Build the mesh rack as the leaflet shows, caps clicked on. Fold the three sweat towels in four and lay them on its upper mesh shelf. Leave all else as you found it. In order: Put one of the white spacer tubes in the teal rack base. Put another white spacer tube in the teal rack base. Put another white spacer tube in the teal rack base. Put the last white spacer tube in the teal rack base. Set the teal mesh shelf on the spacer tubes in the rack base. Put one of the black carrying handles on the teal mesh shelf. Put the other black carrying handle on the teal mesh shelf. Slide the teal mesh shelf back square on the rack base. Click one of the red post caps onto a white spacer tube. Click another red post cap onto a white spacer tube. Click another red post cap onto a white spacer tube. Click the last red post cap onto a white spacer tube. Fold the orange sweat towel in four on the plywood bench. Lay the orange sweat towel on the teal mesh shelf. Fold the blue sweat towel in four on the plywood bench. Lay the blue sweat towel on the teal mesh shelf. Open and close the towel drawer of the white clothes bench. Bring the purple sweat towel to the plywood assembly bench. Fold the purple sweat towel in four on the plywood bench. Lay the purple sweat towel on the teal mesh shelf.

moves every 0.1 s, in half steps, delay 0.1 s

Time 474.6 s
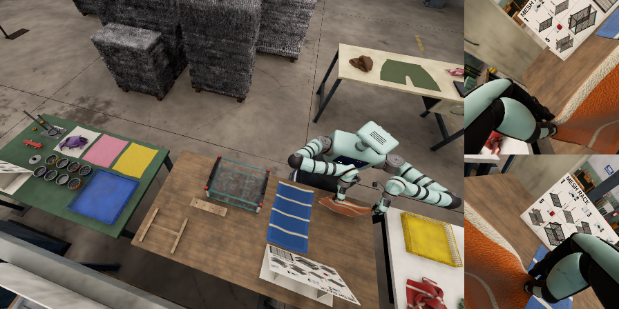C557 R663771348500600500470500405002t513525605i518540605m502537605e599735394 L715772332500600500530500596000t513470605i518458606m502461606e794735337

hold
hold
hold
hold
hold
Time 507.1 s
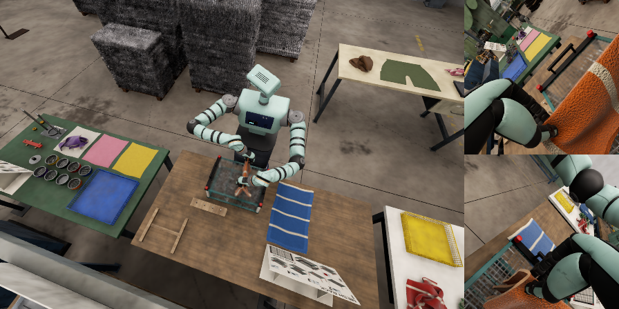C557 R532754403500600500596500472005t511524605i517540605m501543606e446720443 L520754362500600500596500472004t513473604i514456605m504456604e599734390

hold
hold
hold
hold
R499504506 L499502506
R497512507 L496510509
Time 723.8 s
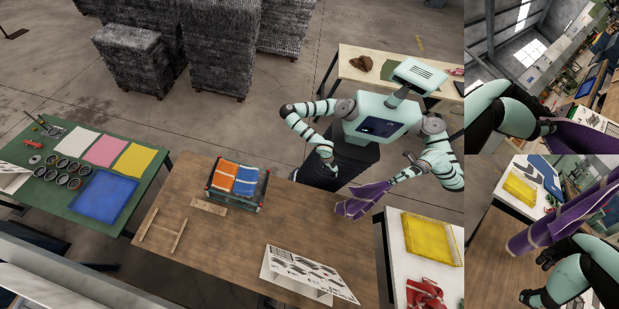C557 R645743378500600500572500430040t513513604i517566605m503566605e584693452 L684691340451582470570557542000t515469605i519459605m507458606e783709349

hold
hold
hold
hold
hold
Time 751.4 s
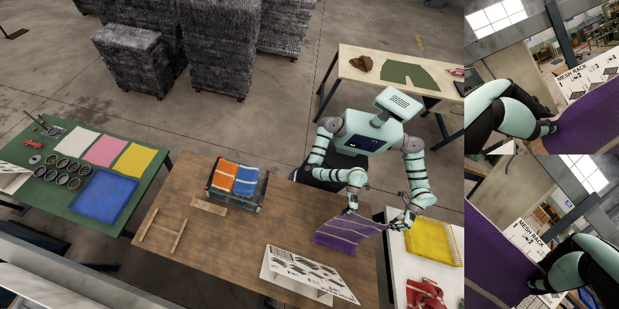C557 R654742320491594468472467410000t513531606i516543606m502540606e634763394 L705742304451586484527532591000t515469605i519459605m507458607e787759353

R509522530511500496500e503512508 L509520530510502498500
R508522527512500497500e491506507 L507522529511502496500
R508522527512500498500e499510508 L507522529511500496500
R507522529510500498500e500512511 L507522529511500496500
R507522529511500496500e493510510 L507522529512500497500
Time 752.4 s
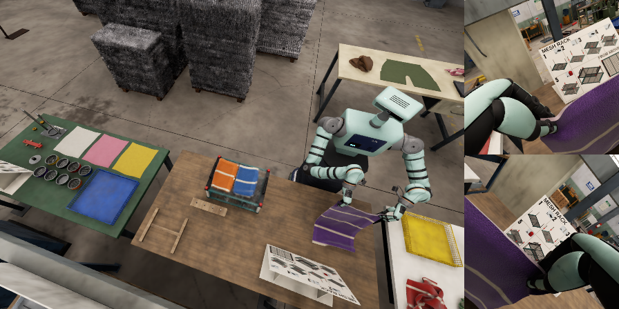C557 R659756336496599487470487405000t513531606i516543606m502539606e635771400 L710756320457590502529512595000t514469605i519460605m507458607e794763358

R508522527511500496500e491506511 L508520527510500498500
R508522527511500496500e480500511 L509522530511500496500
R507522529512500497500e468492508 L509522530511500496500
R507522529512500497500e457486508 L507524529512500497500
R507522529511500496500e453478508 L507524529512502497500
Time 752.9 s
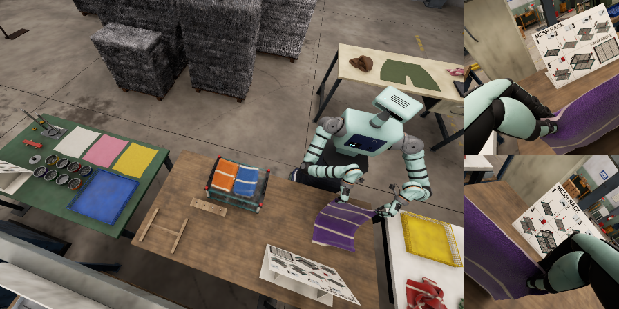C557 R661764343499600498470498405000t513532606i516543606m502539606e631772403 L713763328459591511529502596000t514469605i519460605m507458607e797765361

R507522529511500496500e453476508 L508522527511502496500
R507522529512500497500e458476506 L508522527511500496500
R510522528513500495500e463476506 L508522527512500497500
R508522527511500494500e468478508 L508524527512500497500
R506520527511500496500e473482506 L508522527511500496500
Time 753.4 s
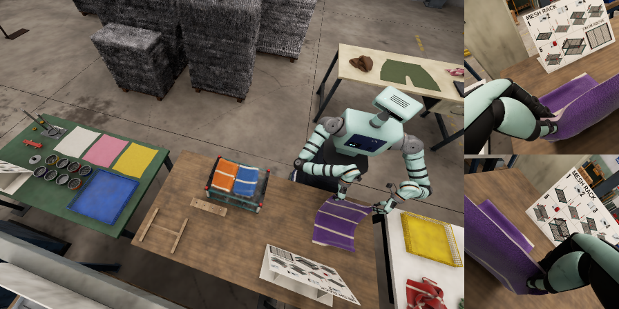C557 R664771351503600509470509405000t513532606i516543606m502539606e619765405 L715770335462590521529490595000t514469605i519460605m507458606e800767364

R504512517e486490503 L505512518508500497500
R501502507503500499500e497498501
hold
L499496502
hold
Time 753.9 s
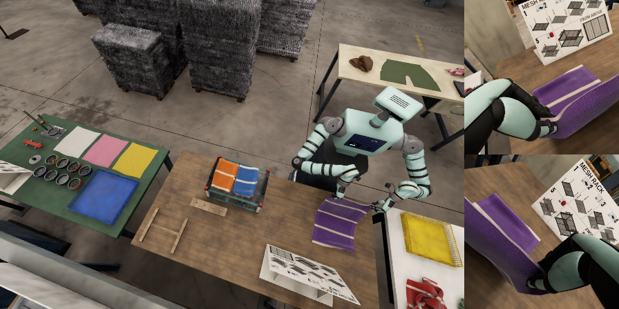C557 R664774354504599513470513405000t513532606i516543606m502539606e615763406 L716773338463590525529485595000t514469605i519460605m507458606e802768365

hold
L498496504
hold
L498496504
hold
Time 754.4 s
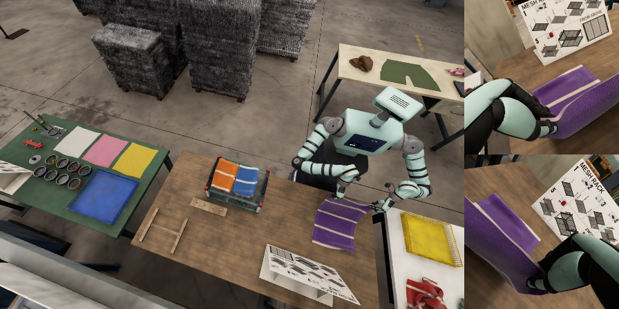C557 R664774354504599513470513405000t513532606i516543606m502539606e615763406 L715773338463590525529485595000t514469605i519460605m507458606e802768365

hold
hold
hold
hold
hold
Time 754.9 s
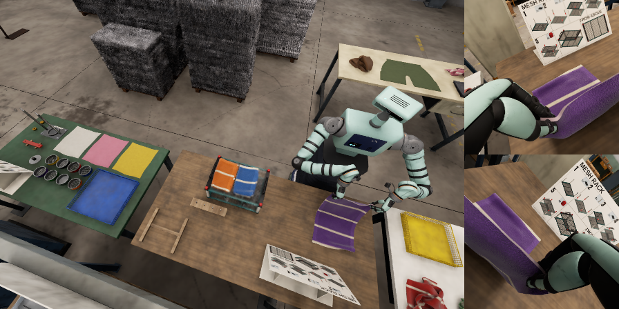C557 R664774354504599513470513405000t513532606i516543606m502539606e615763406 L715773338463590525529485595000t514469605i519460605m507458606e801768364

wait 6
R504496511503500499500 L504498511503500499500
R507498520505500498500e484478497 L507498520
R507498525505500498500e479472498 L507498525505500498500
R507498525507500499500e481474498 L507498525508500497500
R505498524508500497500e484474497 L505498524507500499500
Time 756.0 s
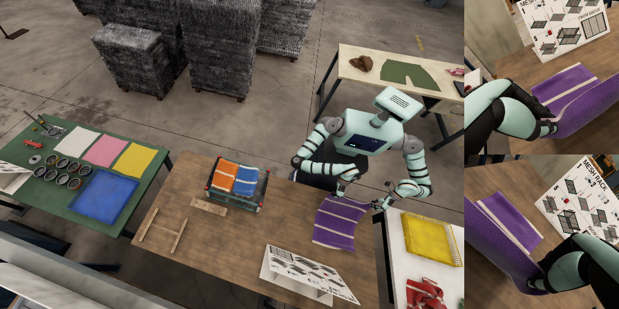C557 R665774357505599515470516406000t513532606i516543606m502539606e612759406 L716773342464589527529483594000t514469605i519460605m507458606e803767365

R505498524508500497500e484476497 L506498522505500498500
R506498522507500499500e486476498 L508500523505500498500
R508498523505500498500e487476499 L508498523507500499500
R509498525505500498500e487478499 L507498525508500497500
R507498525507500499500e490480498 L507500525508502497500
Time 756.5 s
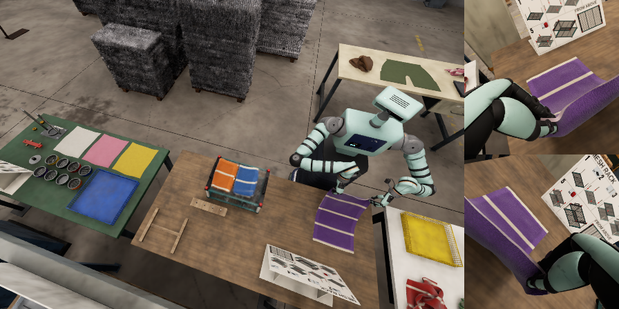C557 R667774363507597522471523407000t513532606i516543606m502539606e607751405 L718774348466588533528477593000t514469605i519460605m507458606e805765365

R506498522508500497500e490480498 L507498525507502499500
R506498522506500496500e492482499 L508498523505500498500
R508498523505500498500 L506498522505500498500
R506498522505500498500 L506498522505500498500
R503498514504500500500 L504498515
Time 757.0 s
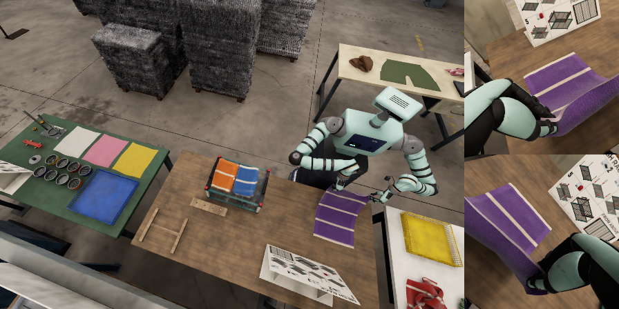C557 R669774369509596527471529409000t513532606i516543606m502539606e605746404 L720774354468587538528470591000t514469605i519460605m507458606e808763364

hold
hold
hold
hold
hold
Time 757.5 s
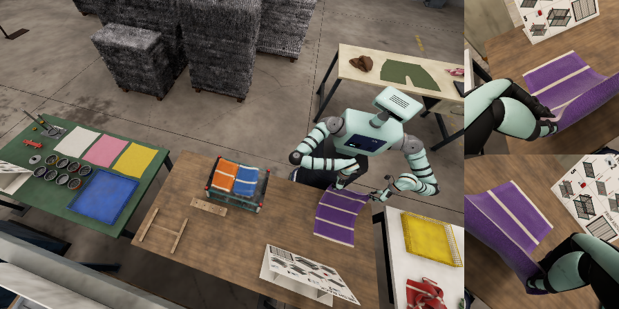C557 R670775371509595529471531409000t513532606i516543606m502539606e604745404 L721774356468586539528469591000t514469605i519460605m507458606e808762364

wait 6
R491500490 L490500487e486510498
R482502475 L481502474e476514494
R481504468 L480504470e476510494
R482506466 L484506467e480510496
R486506468 L486506468e480510496
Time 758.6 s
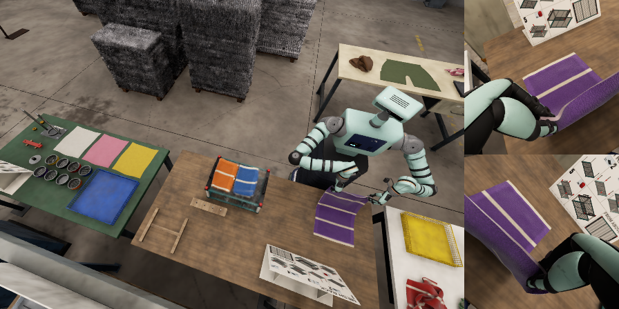C557 R667775366509595529471531409000t513532606i516543606m502539606e605748406 L718775351468586539528469591000t514469605i519460605m507458606e804764363

R489506469 L490506467e482510497
R490510467 L490508467
R490510467 L490510467
R490510467 L490510467
R490512467e520528500 L490512467
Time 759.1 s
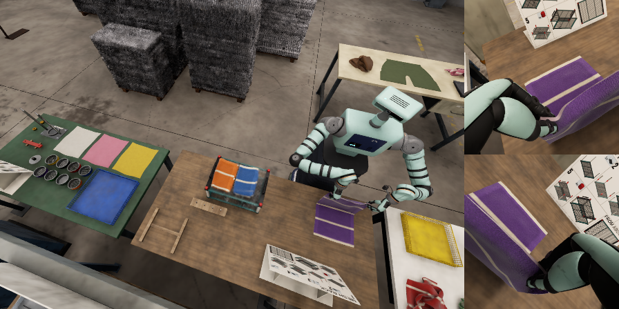C557 R663778356509595530471531409000t513532606i516543606m502539606e608753405 L714778341468586540528469591000t514469605i519460605m507458606e799766362

R489512469e522530501 L490514467
R491512470 L489512469
R491514470 L489512469
R489514469 L489514469
R489514469 L491516470e478512501
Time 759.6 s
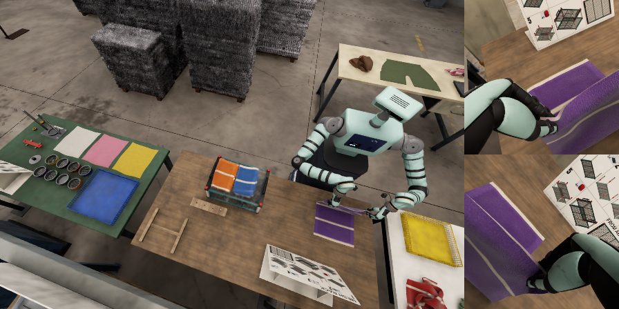C557 R660783347509595530471531409000t513532606i516543606m502539606e613759405 L711782331468586540528469591000t514469605i519460605m507458606e795768362

R491516470498500499500 L491516470e478512501
R491518470 L491516470e478508499
R490518472 L490516472
R491518475 L490518472
R492518473 L492520473
